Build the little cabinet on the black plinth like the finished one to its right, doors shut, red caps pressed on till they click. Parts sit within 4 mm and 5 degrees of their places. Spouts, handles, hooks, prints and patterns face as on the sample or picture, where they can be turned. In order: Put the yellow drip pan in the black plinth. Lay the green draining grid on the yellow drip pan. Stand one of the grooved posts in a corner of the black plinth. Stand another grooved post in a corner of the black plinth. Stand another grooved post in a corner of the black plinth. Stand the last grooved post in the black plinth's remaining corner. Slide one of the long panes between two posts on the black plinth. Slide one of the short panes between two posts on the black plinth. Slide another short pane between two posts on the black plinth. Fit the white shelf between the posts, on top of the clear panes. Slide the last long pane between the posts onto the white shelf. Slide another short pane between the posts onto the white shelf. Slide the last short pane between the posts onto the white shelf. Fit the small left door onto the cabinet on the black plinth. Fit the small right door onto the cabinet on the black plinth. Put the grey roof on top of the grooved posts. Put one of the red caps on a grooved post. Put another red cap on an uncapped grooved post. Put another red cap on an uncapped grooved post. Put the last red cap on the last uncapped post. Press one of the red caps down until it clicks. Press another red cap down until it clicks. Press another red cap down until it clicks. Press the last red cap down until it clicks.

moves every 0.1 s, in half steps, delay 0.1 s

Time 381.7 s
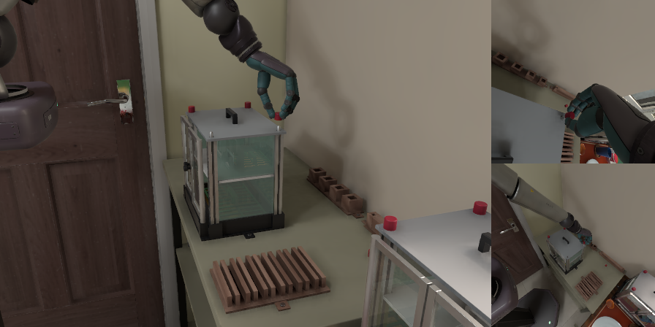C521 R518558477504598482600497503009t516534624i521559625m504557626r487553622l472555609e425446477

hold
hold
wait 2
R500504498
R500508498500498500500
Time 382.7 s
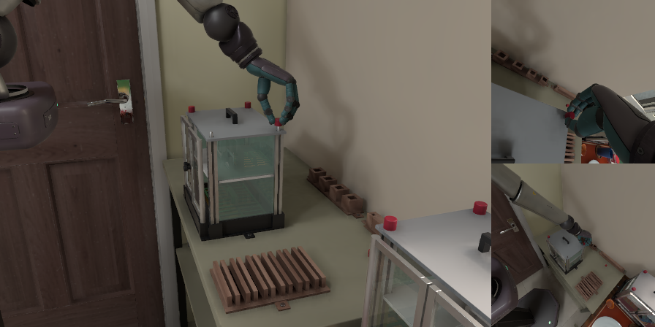C521 R518561477504598482600497504009t515534624i521559625m504557626r487553622l472555609e427448479

R498514498
hold
hold
Rt501510497
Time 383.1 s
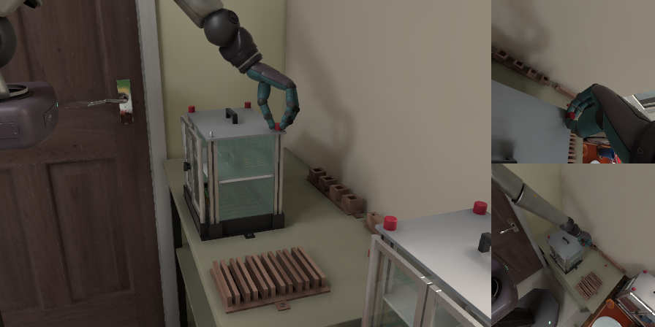C521 R518563477504598482600497504009t514534624i521558625m504557626r487553622l472555609e427449481

hold
hold
hold
Rt500508498i500496499m501496498
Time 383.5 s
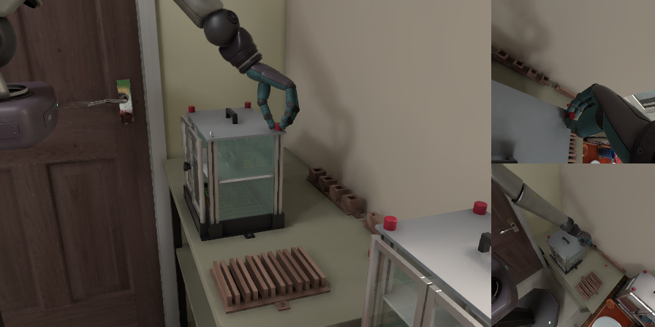C521 R518563477504598482600497504009t515534624i521558625m504557626r487553622l472555609e427449481

Rt500503499i500499499m500499499
Rt500499500i500501500m500501500r500501500l500501500
Rt500497500i500503500m500503500r500504500l500504500
Rt500495500i500505500m500505500r500506500l500506500
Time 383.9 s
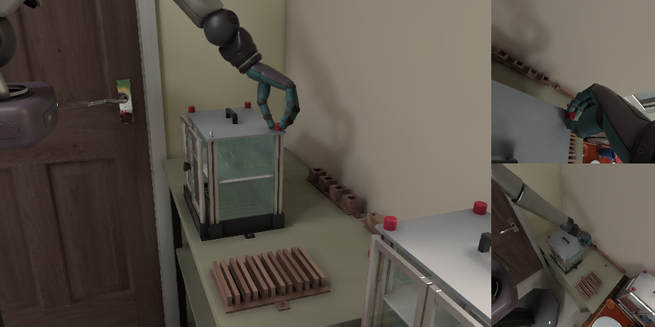C521 R518563477504598482600497504012t515532624i521560625m504558626r487553622l472555609e427449481

Rt500491500i500509500m500512500r500512500l500513500
R500498496t500495500i500507500m500509499r500509500
Rr500509500l500508500
Rm501500500
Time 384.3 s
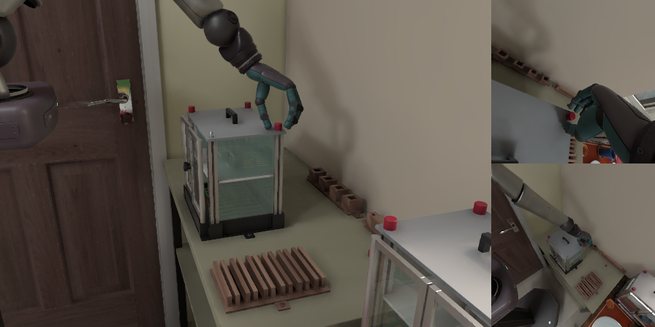C521 R518563477504598482600497504028t514525624i521568625m504569625r487565622l472568609e427449481

Rm500499500
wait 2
R498496498
R498484498
R500470496
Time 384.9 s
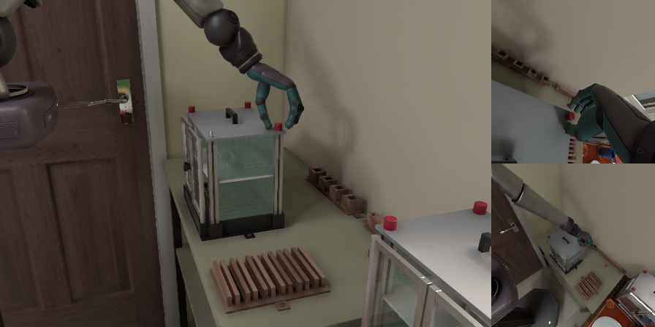C521 R518563477504598482600497504028t515525624i521569625m504568625r487569622l472570609e427449481

R507454491502504500500
R516446482504508500500
R537464470510514499500
R556494454514522501500
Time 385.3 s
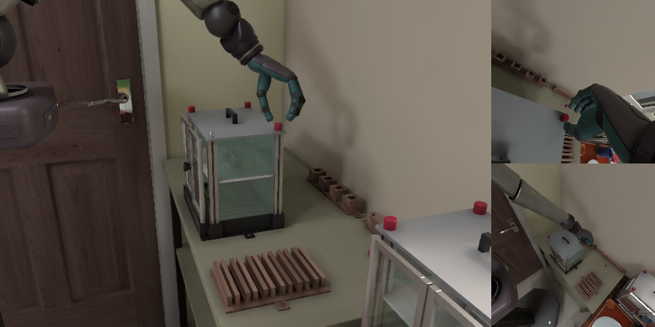C521 R519557477504598483600497503028t515525624i521569625m504568625r487569622l472570609e426446476

R578528438520530500500
R593550427526536500500
R601562420530540497500
R604566416532542495500
